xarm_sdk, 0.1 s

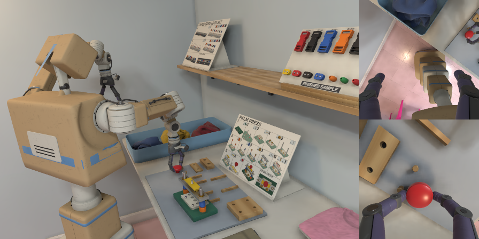R 461 -167 801, 0 0 -100, -100 7 0, 43, tips 0 -29 146, 0 30 147. L 377 160 1160, 0 0 -100, 0 -100 0, 126, tips 0 75 146, 0 -74 147. Base. Camera -624 -977 1497, 78 55 -30, 54 -83 -10
right.set_servo_cartesian([460.9, -167.0, 801.2, 179.9, -0.1, -93.8])
right.set_gripper_position(289)
right.move_thumb(0.0, -29.3, 145.8)
right.move_index(0.0, 30.2, 146.6)
left.set_servo_cartesian([377.2, 160.1, 1159.6, -180.0, 0.1, 0.0])
left.set_gripper_position(850)
left.move_thumb(0.0, 74.6, 146.0)
left.move_index(0.0, -74.0, 146.6)
base.move(0.0, 0.0, 0.0)

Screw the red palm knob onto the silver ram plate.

right.set_servo_cartesian([459.9, -168.2, 815.3, 179.9, -0.1, -93.1])
right.set_gripper_position(187)
right.move_thumb(0.0, -13.4, 140.8)
right.move_index(0.0, 5.3, 138.6)
left.set_servo_cartesian([377.1, 159.9, 1159.7, -179.9, 0.1, 0.0])
base.move(0.0, -0.1, 0.0)
